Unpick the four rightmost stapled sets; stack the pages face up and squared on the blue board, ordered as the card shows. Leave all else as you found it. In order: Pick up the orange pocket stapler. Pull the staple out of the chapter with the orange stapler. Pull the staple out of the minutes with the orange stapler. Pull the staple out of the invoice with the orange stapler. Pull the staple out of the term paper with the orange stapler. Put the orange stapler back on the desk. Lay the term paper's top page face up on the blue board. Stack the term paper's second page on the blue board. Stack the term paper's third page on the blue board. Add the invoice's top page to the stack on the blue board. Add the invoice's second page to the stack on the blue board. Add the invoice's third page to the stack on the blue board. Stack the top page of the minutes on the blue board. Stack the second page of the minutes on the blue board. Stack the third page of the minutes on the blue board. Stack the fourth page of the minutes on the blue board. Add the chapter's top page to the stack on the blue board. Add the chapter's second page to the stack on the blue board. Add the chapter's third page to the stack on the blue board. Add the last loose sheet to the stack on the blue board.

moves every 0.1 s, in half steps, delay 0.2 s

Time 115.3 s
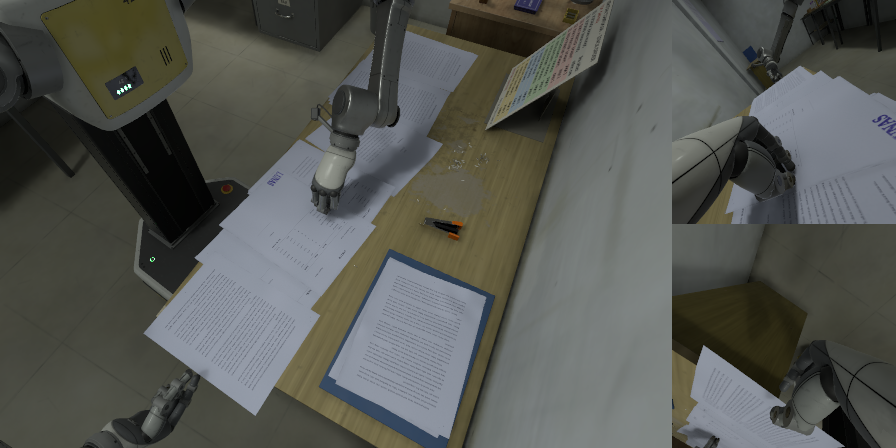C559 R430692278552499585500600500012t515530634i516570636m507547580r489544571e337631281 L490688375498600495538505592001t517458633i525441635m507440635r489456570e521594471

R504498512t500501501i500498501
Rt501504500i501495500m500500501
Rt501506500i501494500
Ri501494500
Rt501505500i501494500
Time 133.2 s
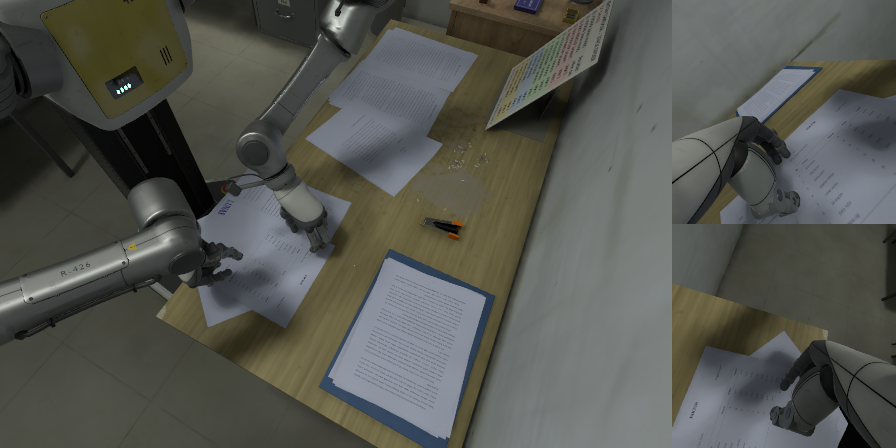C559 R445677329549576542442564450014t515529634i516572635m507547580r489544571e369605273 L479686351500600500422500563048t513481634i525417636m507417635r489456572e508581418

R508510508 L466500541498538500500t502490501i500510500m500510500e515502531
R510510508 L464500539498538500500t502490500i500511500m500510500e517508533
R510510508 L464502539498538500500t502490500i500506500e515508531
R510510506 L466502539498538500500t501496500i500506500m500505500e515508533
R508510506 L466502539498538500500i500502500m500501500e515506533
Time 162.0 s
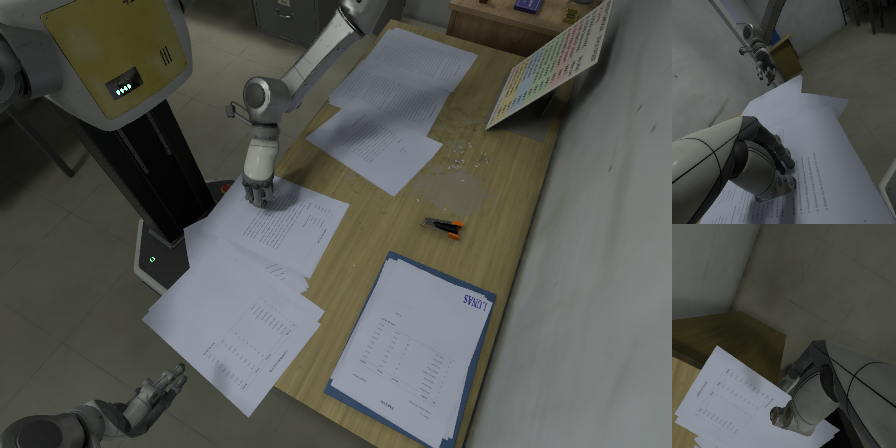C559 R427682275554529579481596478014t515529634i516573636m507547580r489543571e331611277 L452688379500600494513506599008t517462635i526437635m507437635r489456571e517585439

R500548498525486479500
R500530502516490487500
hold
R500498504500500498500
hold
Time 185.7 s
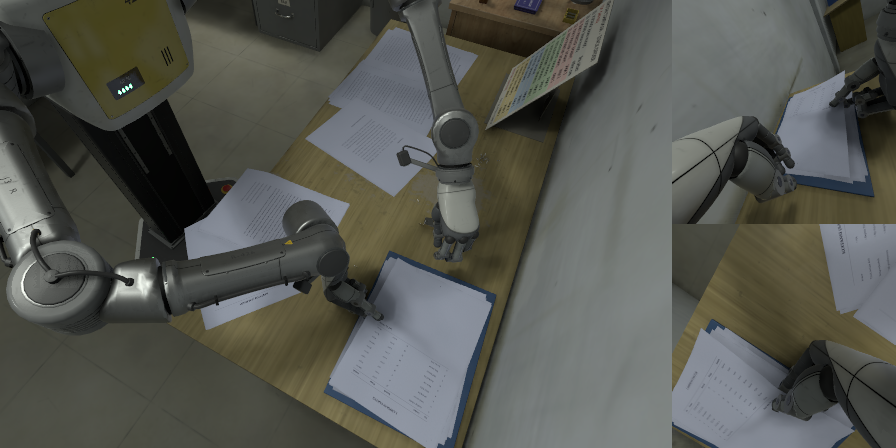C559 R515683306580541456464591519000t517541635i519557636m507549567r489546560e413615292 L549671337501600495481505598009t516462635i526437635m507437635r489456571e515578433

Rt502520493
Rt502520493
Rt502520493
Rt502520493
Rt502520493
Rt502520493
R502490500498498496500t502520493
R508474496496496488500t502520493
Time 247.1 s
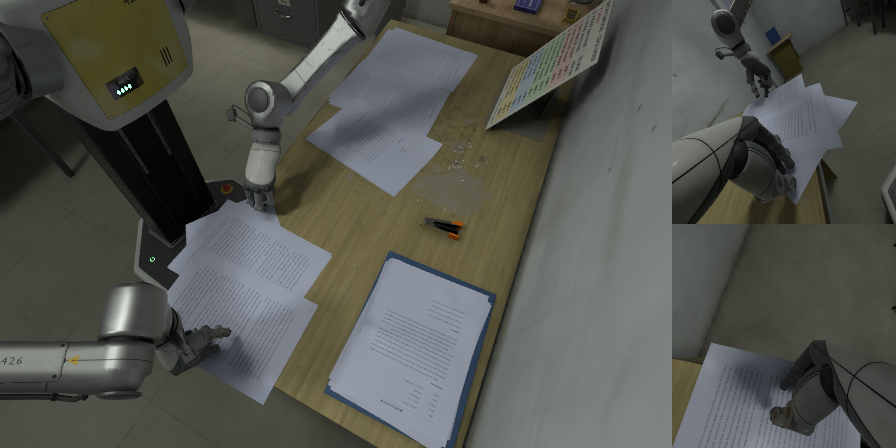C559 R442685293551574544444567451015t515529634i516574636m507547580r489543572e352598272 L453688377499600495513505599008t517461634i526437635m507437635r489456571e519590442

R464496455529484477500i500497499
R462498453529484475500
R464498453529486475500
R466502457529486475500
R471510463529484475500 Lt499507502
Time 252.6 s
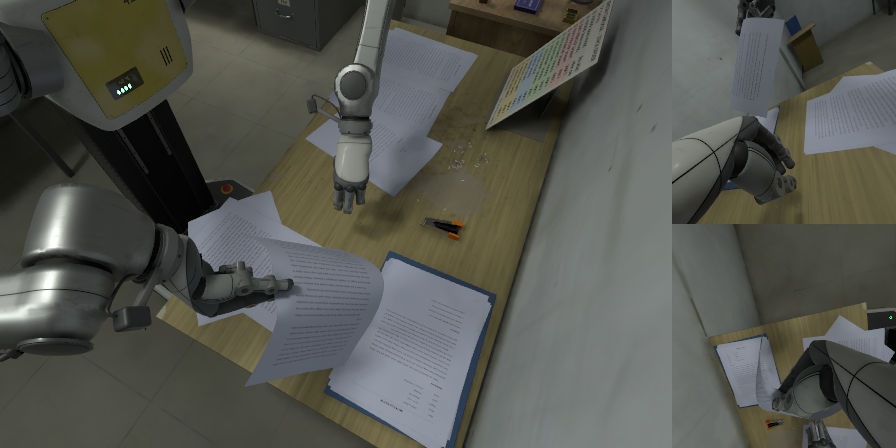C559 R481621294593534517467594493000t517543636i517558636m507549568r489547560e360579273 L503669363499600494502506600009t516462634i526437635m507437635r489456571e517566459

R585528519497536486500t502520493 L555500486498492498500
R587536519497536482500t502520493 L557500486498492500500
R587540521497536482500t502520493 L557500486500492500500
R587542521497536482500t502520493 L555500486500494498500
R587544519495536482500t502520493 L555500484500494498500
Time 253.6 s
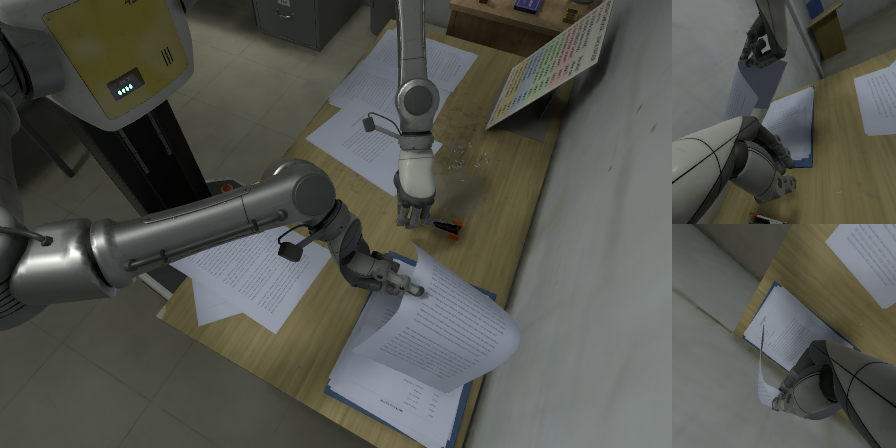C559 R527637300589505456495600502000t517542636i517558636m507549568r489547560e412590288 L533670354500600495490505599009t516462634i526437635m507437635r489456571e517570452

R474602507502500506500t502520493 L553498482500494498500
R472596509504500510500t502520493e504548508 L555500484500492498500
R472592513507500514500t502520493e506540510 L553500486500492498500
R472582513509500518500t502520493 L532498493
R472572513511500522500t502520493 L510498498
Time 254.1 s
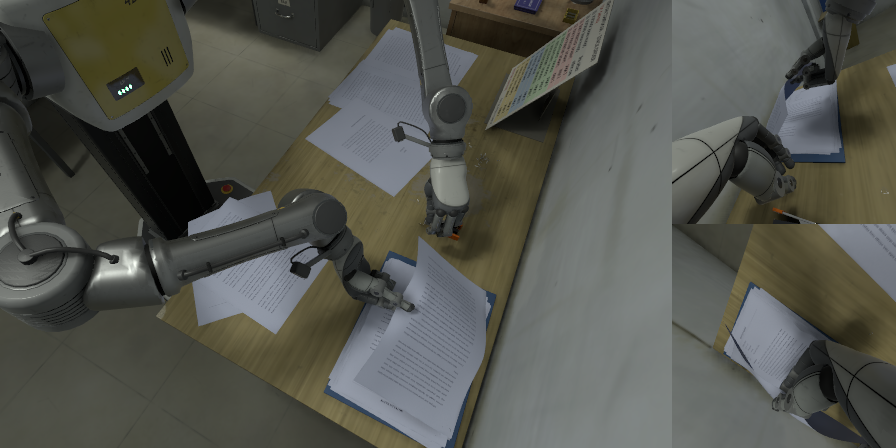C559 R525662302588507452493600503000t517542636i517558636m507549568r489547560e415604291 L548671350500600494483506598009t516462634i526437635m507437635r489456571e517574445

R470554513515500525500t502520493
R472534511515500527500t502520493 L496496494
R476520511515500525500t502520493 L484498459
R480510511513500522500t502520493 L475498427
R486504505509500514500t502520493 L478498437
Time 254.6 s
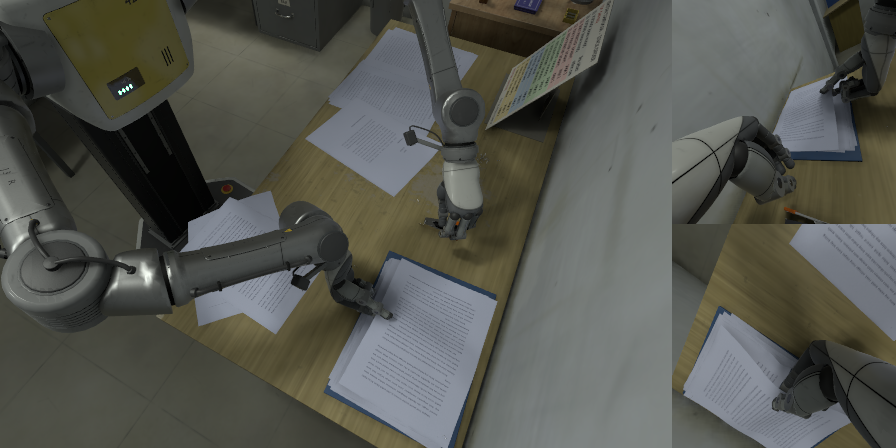C559 R518680305584529454474596514000t517542636i517558636m507549568r489547560e415610292 L553671348501600494482506598009t516462634i526437635m507437635r489456571e517575443

Rt502520493
R498496502t502520493
Rt502520493
Rt502520493
Rt502520493 L498500500
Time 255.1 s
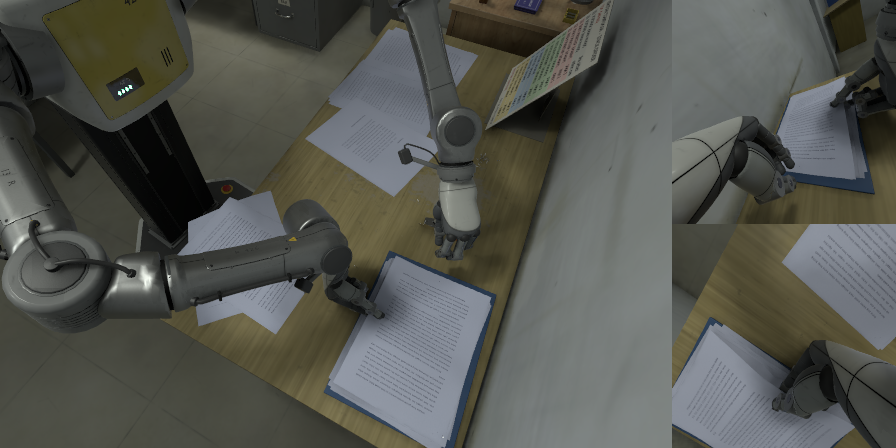C559 R516682307580541456464591520000t517542636i517558636m507549568r489547560e415610292 L550671337501600494482506598009t516462634i526437635m507437635r489456571e514576433

R496498498t502520493
R496498496t502520493
Rt502520493
Rt502520493
Rt502520493
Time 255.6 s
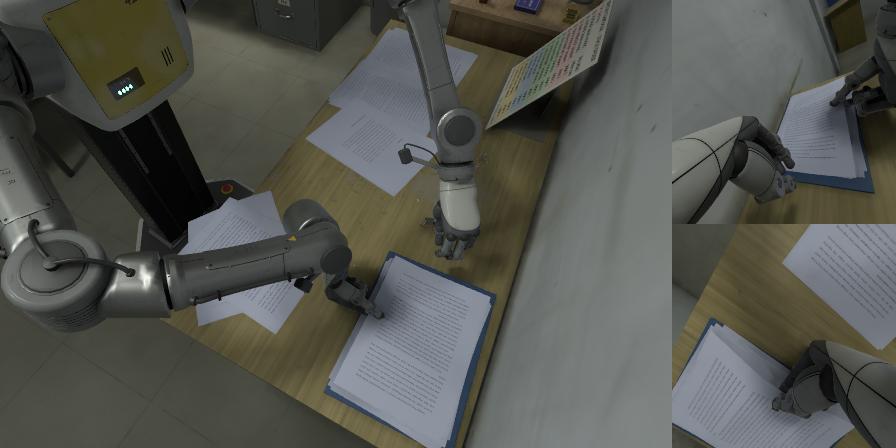C559 R516682306580541456464591520000t517542636i517558636m507549568r489547560e415610292 L550671338501600494482506598009t516462634i526437635m507437635r489456571e514576433

Rt502520493
Rt502520493
Rt502520493
Rt502520493
Rt502520493
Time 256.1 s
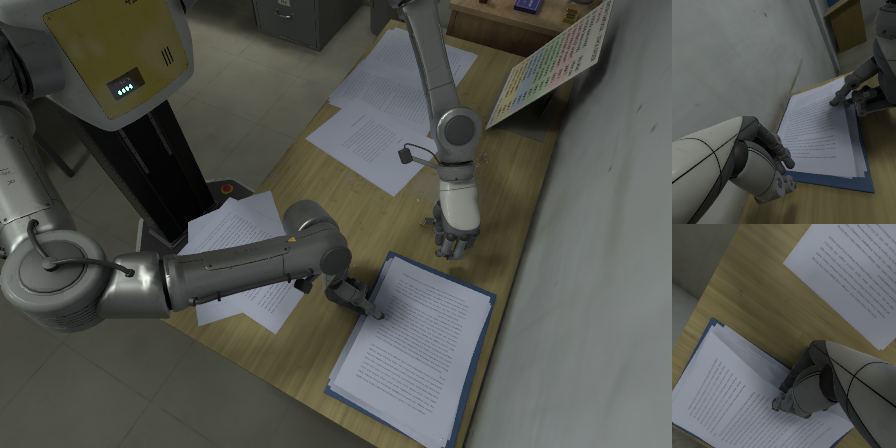C559 R516682306580541456464591520000t517542636i518558636m507549568r489547560e415610292 L550671338501600494482506598009t516462634i526437635m507437635r489456571e514576433

Rt502520493
Rt502520493
Rt502520493 L493498480
Rt502520493 L484498443
Rt502520493 L475504411
Rt502520493 L472512403e462548407
Rt502520493 L477534425
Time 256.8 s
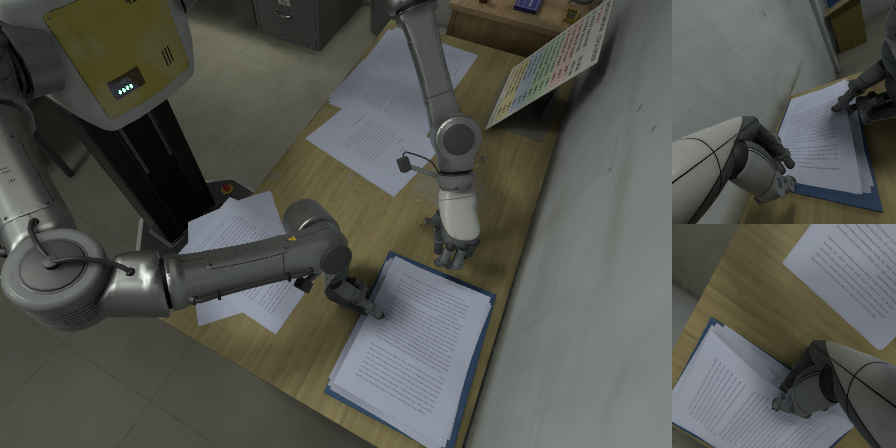C559 R516682306580541456464591519000t517542636i518558636m507549568r489547560e415610292 L548671330501600494482506598009t516462634i526437635m507437635r489456571e513577428

Rt502520493 L488566460
Rt502520493 L495574486
Rt502520493 L498554500
Rt502520493 L498526502
Rt502520493 L498510502
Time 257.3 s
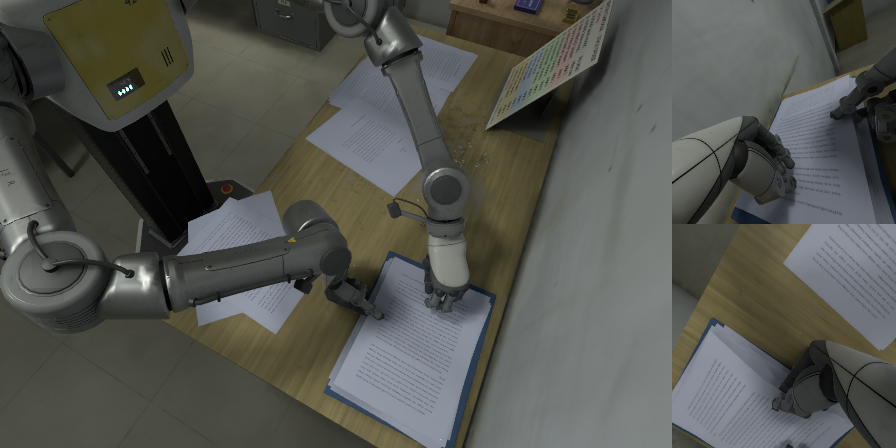C559 R516682306580541456464591520000t517542636i518558636m507549568r489547560e415610292 L545684316501600495482505598008t517462634i526437635m507437635r489456571e506592413

Rt502517494i503484494m500500501r500499501
Rt501508496i501492497m500499505r500498505 L498500504
Rt500498498i500502499m500499509r500499506
Rt499495499i499506499m500501508r500497508
Rt499494500i499507500m500500507r500498507
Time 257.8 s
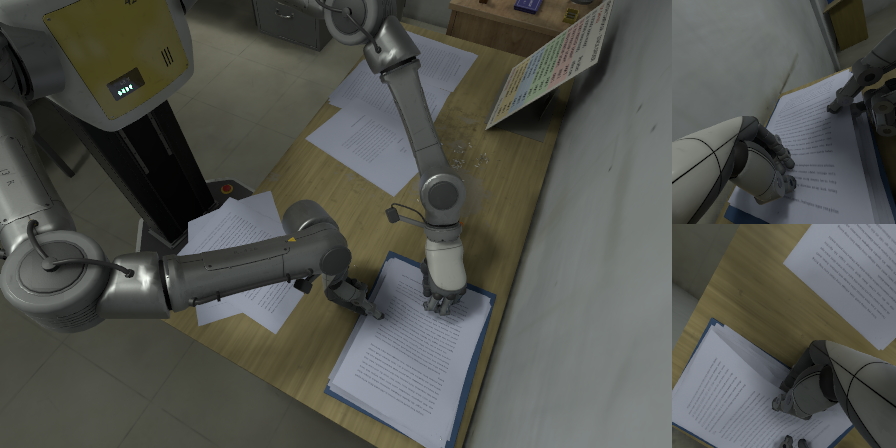C559 R516682306580541456464591520000t517542635i518558636m507548571r489545564e415610292 L545687316501600494482506598008t517462634i526437635m507437635r489456571e506595413

Rt499496500i499505500m500499504 Lt500501501
R498498502m500499501
Rm500500501
R500494500502500508500t500498500i500502500
R504488498511500522500
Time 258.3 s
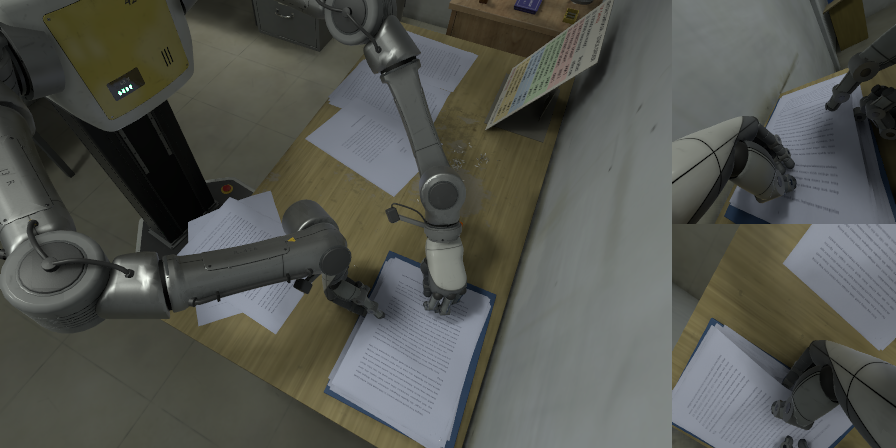C559 R515682306580541456464591520002t516537634i517564635m507547580r489543572e415610292 L545686316501600494482506598008t517461635i526437635m507437635r489456571e506595413

R508484498515500529500t499496500i499504500
R506486498517500533500 Lt500502500
R502490502517500533500t499497500i499504500
R496490504517500531500t500498500i500503500
R482490511515500527500t500497500i500503500
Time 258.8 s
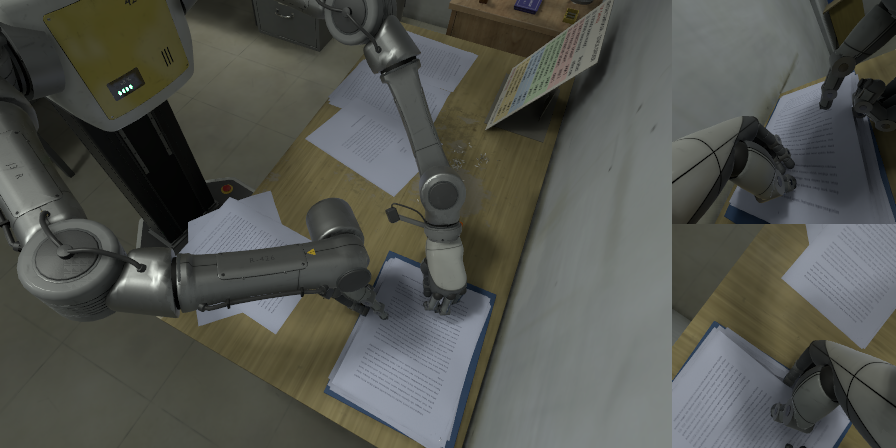C559 R516681306569562462445578529009t516533634i516568635m507548581r489543572e419608295 L545687316501600494482506598008t517461634i526437635m507437635r489456571e506595413

R465492519513500524500i500503500
R453490524509500516500
R453482524504500508500t500499500
R463482517
R480490509
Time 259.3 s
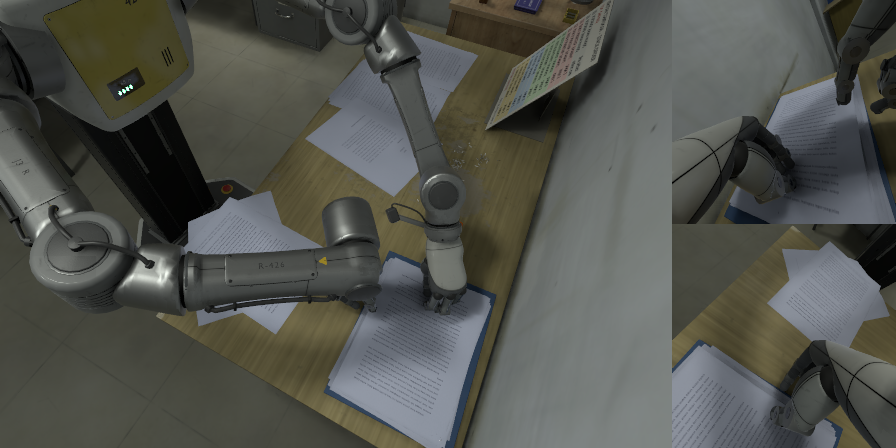C559 R508679310555578471431562537014t515530634i516572635m507548581r489543572e422608297 L545687316501600494482506598008t517462634i526437635m507437635r489456571e506595413

hold
hold
hold
hold
hold
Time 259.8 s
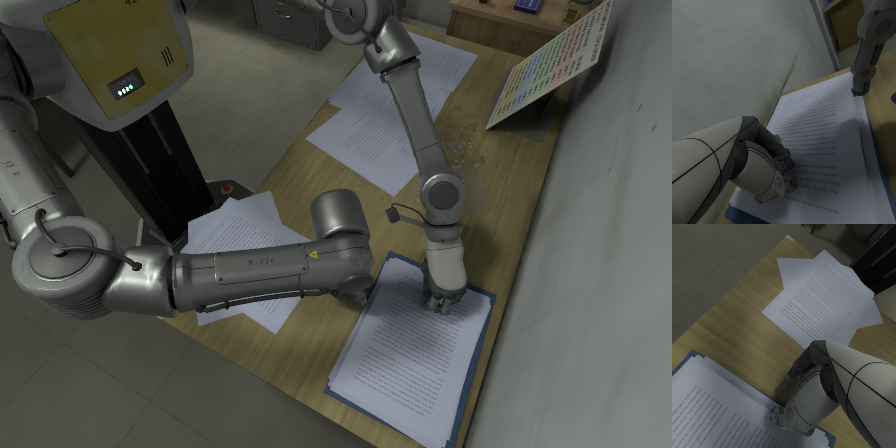C559 R505678312554579471430561537014t515529634i516572635m507548581r489543572e420607295 L545687316501600494482506598008t516462634i526437635m507437635r489456571e506595413

R500496504
hold
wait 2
R480500507500490500500 L498478502t500502500
R462502511500480500500 L496460510
R452500512500476498500 L482460545t500501500
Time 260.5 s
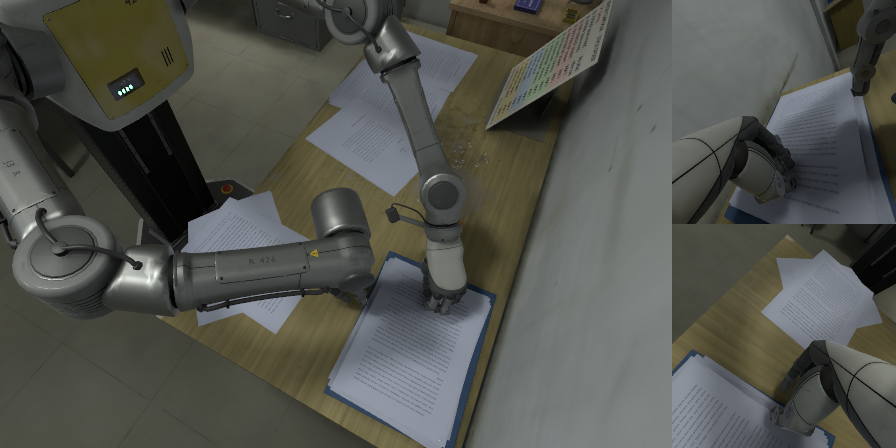C559 R505677312554579471430561537014t515529634i516572635m507548581r489543572e420606295 L545687316501600494482506598008t516462634i526437635m507437635r489456571e506595413

R454500512500476498500 L463476582t500499500
R457502514500476500500 L454484602
R459502514500476502500 L452488602
R458502512500476500500 L448490598t500499500
R458502512502476500500 L440490592502502502500
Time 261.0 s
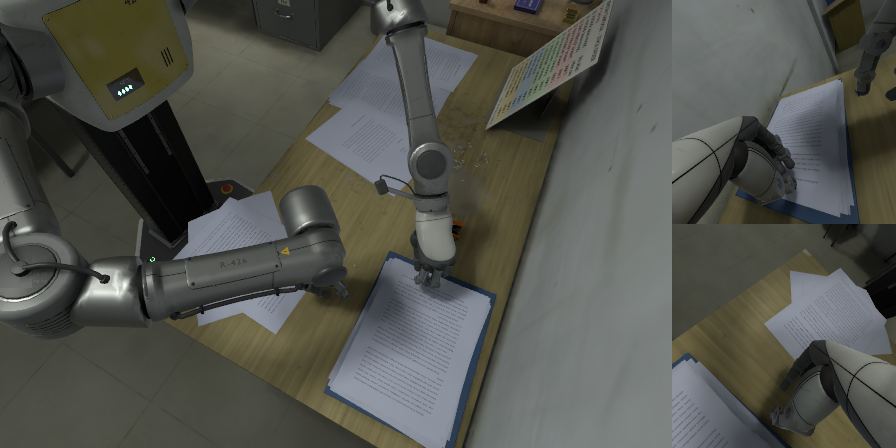C559 R495678315560578482425562522014t515529634i516572635m507548581r489543572e411606288 L539679330502600494481507598009t516463634i526437635m507437635r489456571e513582428

R456502512502476500500 L429494587502506502500
R456502512500474500500 L419496577500508502500
R458504512500474500500 L408502566500510502500
R460504512500476500500 L402504556502510502500e503496530
R460502512500476500500 L396508544502512502500e500494512
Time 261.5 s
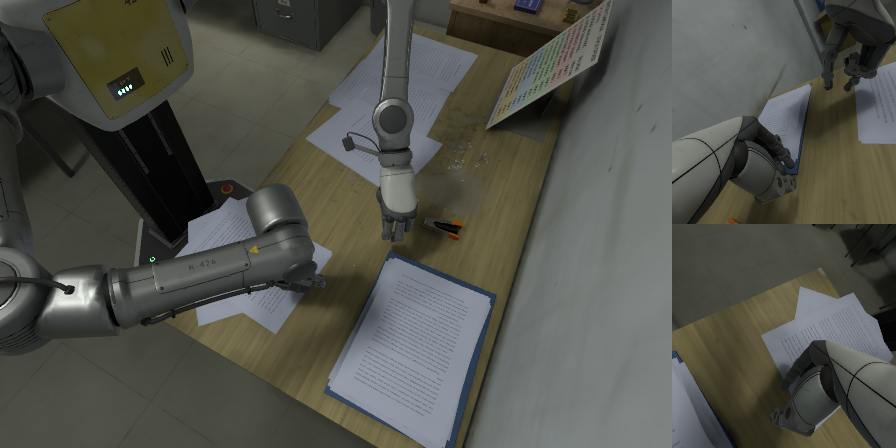C559 R484679319563578496422563505014t515529634i516572635m507548581r489543572e402605283 L522677353502600493484507598008t516462634i526437635m507437635r489456571e518575451

R458502510500476500500 L395508538502514502500
R458504510500476500500e476494489 L391510534502514502500
R458502512500476500500 L393508534502512502500
R460500512500474500500 L393508534500512502500
R458502512502474500500 L393508536500514502500
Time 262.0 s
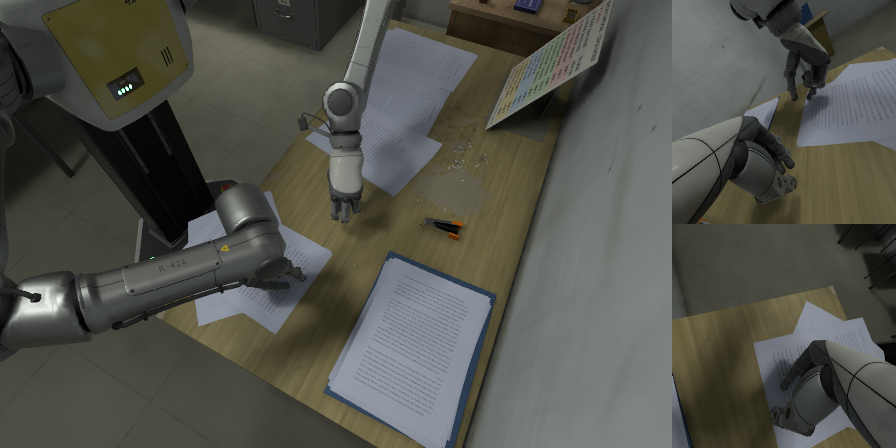C559 R474680322562578510423563488014t515529634i516572635m507548581r489543572e395604279 L496679364501600494494506600008t517462634i526437635m507437635r489456571e519575456

R460502512502476500500 L395508534500514500500e499520472
R460502512500476500500 L393510534502514500500e499520462
R460502512500476500500 L393510534502512500500e498526456
R459502514500476500500 L399512532500512502500e498532456
R459502514500476500500 L427528525500510502500e499548466
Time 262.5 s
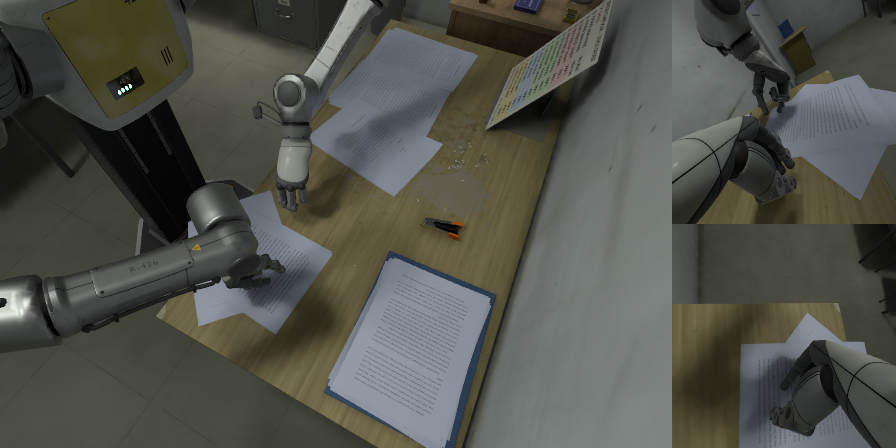C559 R464681325559577524428564471014t515529634i516572635m507548581r489543572e387603277 L469682373500600494506506600008t517462634i526437635m507437635r489456571e519580451

R460502514500474500500 L459542516e499556478
R460502514500474500500 L482532507500502500500
R460504512500476500500 L494512502
R466516509500482500500
R476526505500488500500
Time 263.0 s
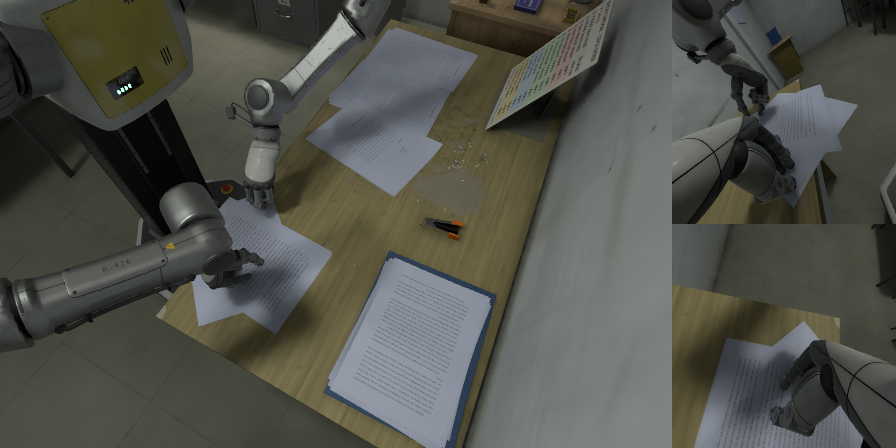C559 R453682329552577536437564456014t515529634i516572635m507548581r489543572e380602275 L452688378499600494512506599008t517461634i526437635m507437635r489456571e519590443

R487520486 Lt500501500
R491506466
R490498446500500500500
R487498432 Lt500502501
R487500426
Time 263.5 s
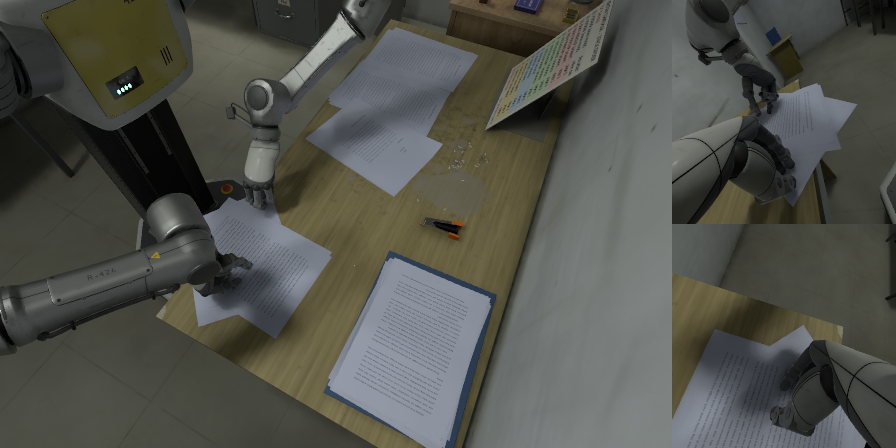C559 R447686327549577541442564450014t515529634i517571635m507548581r489543572e374603273 L452688378499600494513506599008t517461634i526437635m507437635r489456571e519590443

R487500426i499501501
R489500428
R489502428i499502501
R487500428
R487500432 Lt500502501
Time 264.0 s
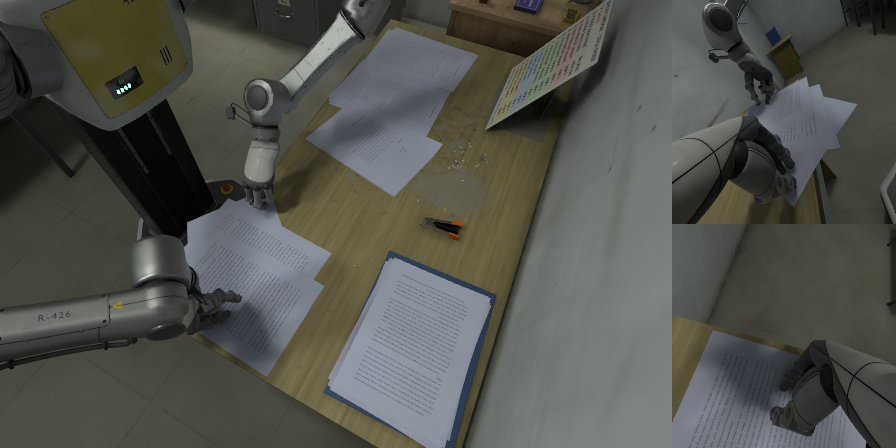C559 R444686308549577542442564450013t515529634i516571635m507547581r489543572e361599272 L452688378499600494513506599008t517461634i526437635m507437635r489456571e519590443

R492500458i500504500
R497496484500500498500
R498482496506498492500i500505500 Lt500502500
R492470494513496485500i499504501 Lt500503500
R479476479521492481500i499500500
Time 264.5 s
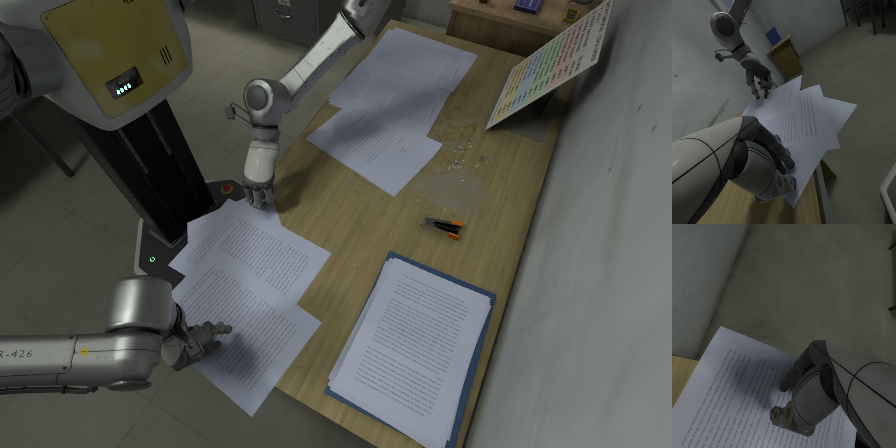C559 R442686295549577542442564450013t515529634i516571635m507547581r489543572e355598272 L452688378499600494513506599008t517461635i526437635m507437635r489456571e519590443

R468490459527486479500i500498500
R462496447529484477500
R462498445529484475500
R462498447529484475500
R464500451529486477500e472530507
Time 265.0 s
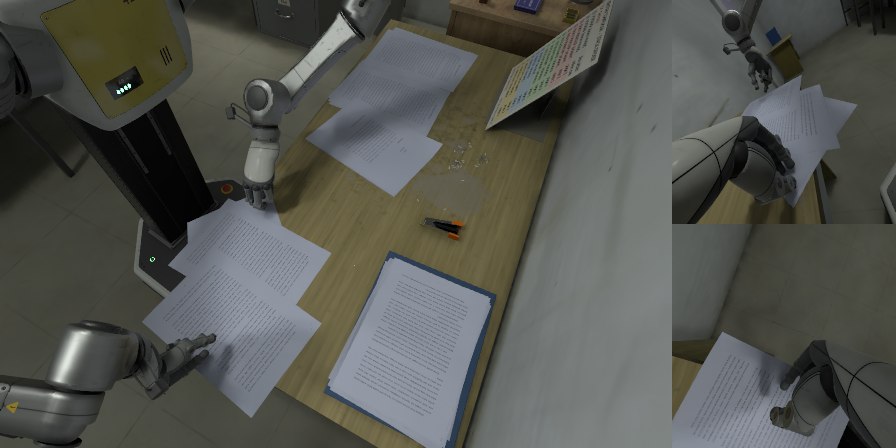C559 R437681288555559560457581460015t515529634i516573636m507547581r489543572e340597274 L452688378499600494513506599009t516462634i526437635m507437635r489456571e519590443

R468506457529486477500e484538507
R475516465527484475500
R485534479529484475500 Lt499502501
R494546490529486477500
R498552496529486477500
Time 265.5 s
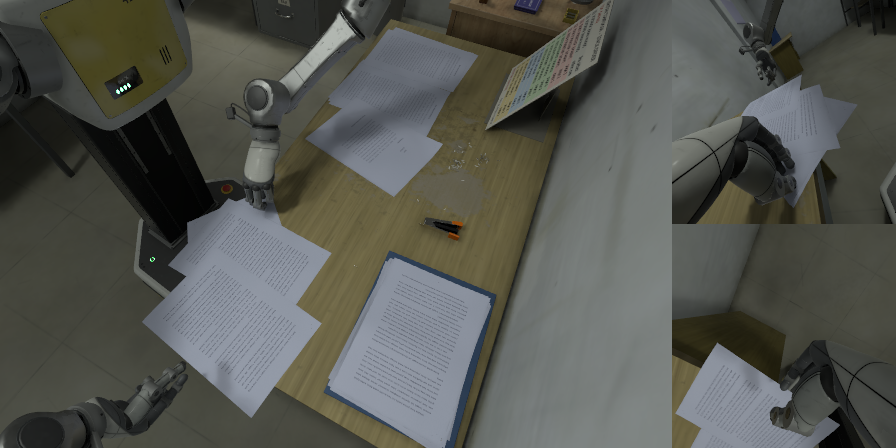C559 R428682276554529579480596478014t515529634i516573636m507547581r489543572e333606276 L452688378499600494513506599009t516462634i526437635m507437635r489456571e519590443

R498548496527486479500
R498532500518490487500
hold
hold
hold
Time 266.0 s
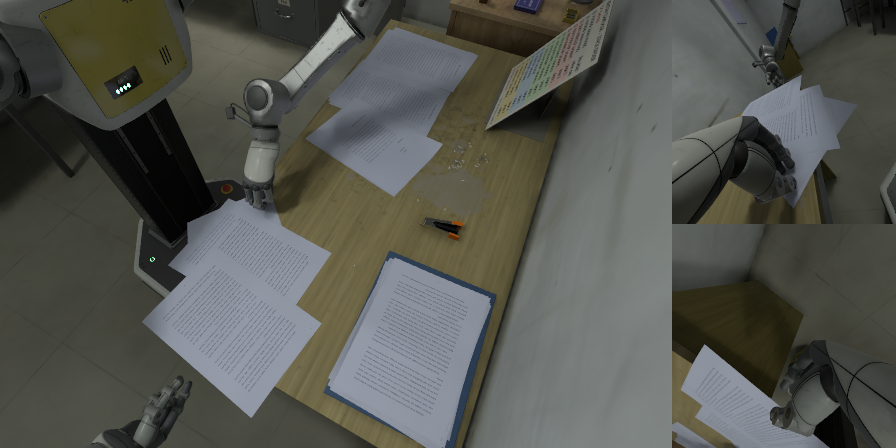C559 R426692274546500589500600500014t515529634i516573636m507547581r489543572e341626278 L452688378499600494513506599009t516462634i526437635m507437635r489456571e519590443

hold
hold
R502498502 Lt499503501
hold
hold
hold
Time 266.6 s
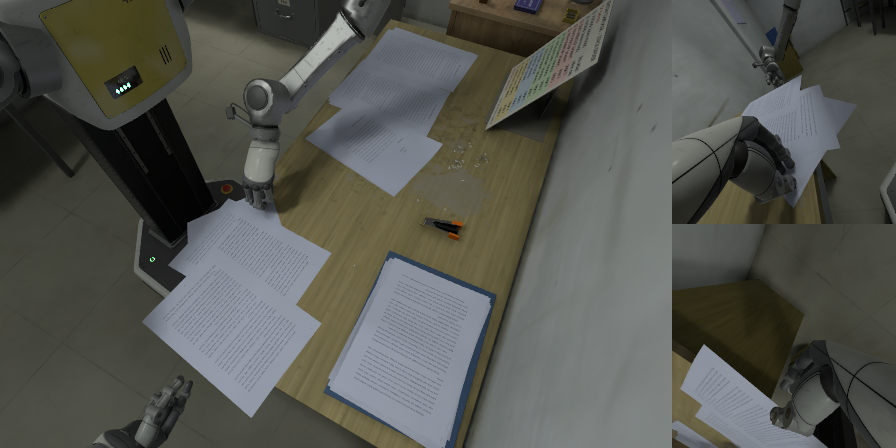C559 R427692274546500589500600500014t515529634i516573636m507547581r489543572e341626278 L452688378499600494513506599008t516462635i526437635m507437635r489456571e519590443

R499500526500516500500
R500500548500528500500t500501500i500498500
R508496554500522500500
R520494545500510500500t501506499i501493498m500500498r500500498
R521496531t500502500i500497500m499500500r500501500
R513500522t501503500i500496500
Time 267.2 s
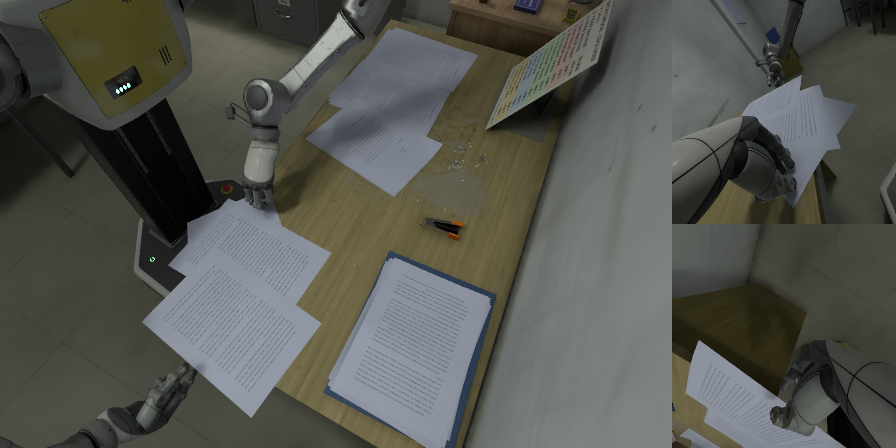C559 R428692281557500582500600500013t515530634i516571636m507547581r489543572e332624280 L452688378500600494513506599008t516462635i526437635m507437635r489456571e519590443

R506498512t500502501m500500501r500500501
R502498506t500503500i500496500
Rt500504500i500496500 Lt499503500
Rt501504500i501496500
Rt501504500i501495500
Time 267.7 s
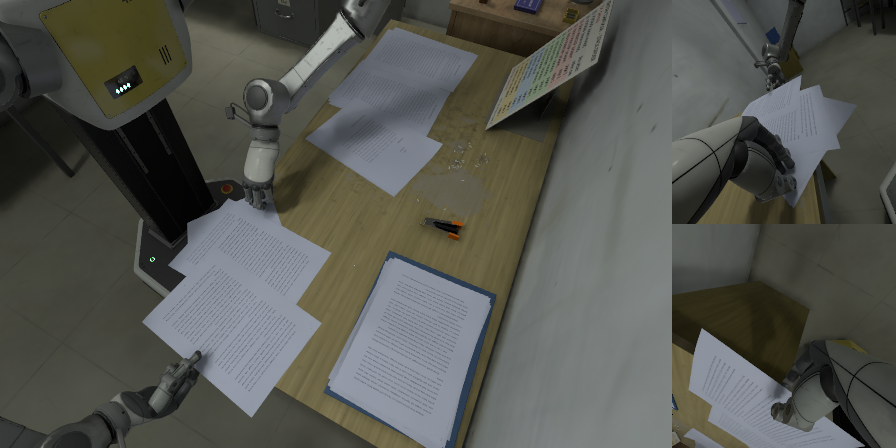C559 R431692286558500582500600500005t516535634i517565635m507547580r489544572e332625280 L452688378499600494513506599008t516462635i526437635m507437635r489456571e519590443

Rt500504500i500496500
Rt501504500i500496500
R498492502498500500500t500504500i500495500
R500468504490500506500t501504500e498460488
R502440504482502511500t501504500i501494499
